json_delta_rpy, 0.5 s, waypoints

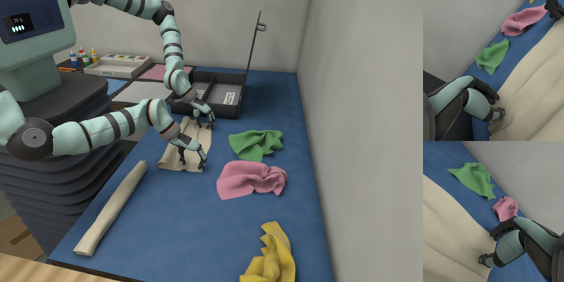R 451 35 17, 2 0 -100, 100 1 2, 41, tips 12 13 105, 18 66 105, 3 67 106. L 425 262 14, 3 0 -100, -100 -3 -3, 17, tips 13 -25 105, 18 -54 106, 3 -54 106. Base. Camera 662 -528 527, -21 79 -58, 97 25 0

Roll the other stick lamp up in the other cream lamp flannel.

{"right": {"position": {"x": -1.0, "y": 3.9, "z": 0.0}, "grip": 0.52, "thumb": {"thumb_x": -0.4, "thumb_y": -0.8, "thumb_z": 0.3}, "index": {"index_x": 0.1, "index_y": 0.2, "index_z": 0.0}, "middle": {"middle_x": 0.0, "middle_y": 0.1, "middle_z": 0.0}}, "left": {"position": {"x": -4.4, "y": 0.9, "z": 2.0}, "rotation": {"roll": 0.1, "pitch": 0.8, "yaw": 0.0}, "grip": 0.58, "thumb": {"thumb_x": 0.0, "thumb_y": 26.1, "thumb_z": -1.1}, "index": {"index_x": 0.0, "index_y": -4.1, "index_z": -0.5}, "middle": {"middle_x": 0.0, "middle_y": -5.2, "middle_z": 0.0}}, "base": {"forward": -0.2, "left": 0.0, "turn_left": 0.0}}
